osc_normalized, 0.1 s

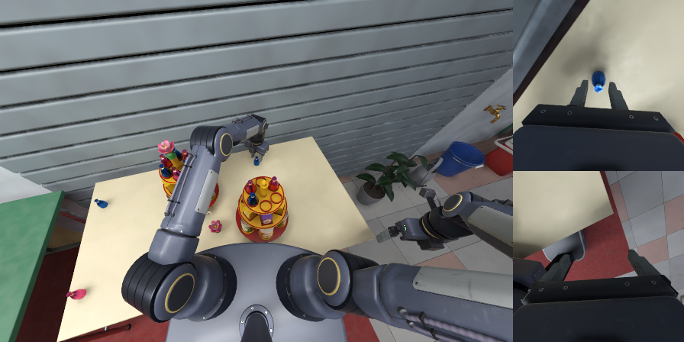R 177 -440 221, 0 0 -100, -7 -100 0, 110. L 625 -1 55, 0 0 -100, -55 -83 0, 38. Base. Head 0 56. Camera 44 -2 795, 56 0 -83, 0 -100 0

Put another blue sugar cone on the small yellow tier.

[0.000, 0.000, 0.000, 0.000, 0.000, 0.000, -1.00, 0.000, 0.000, 0.000, 0.000, 0.000, 0.000, 0.77, 0.000, 0.000, 0.000, 0.000, 0.000]
